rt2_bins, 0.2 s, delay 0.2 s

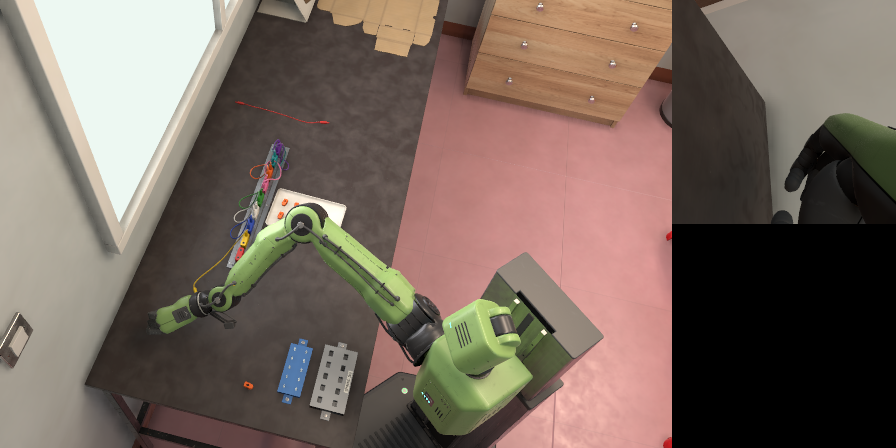R 545 -593 51, 28 -62 -74, 96 17 23, 10, tips 17 30 106, 17 65 108, 6 44 74, -10 40 66. Base. Camera 656 183 1669, -35 -41 -84, -82 56 7

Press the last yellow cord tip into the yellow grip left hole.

0 124 119 125 156 131 128 228 128 128 128 128 128 128 128 128 128 128 128 128 128 128 128
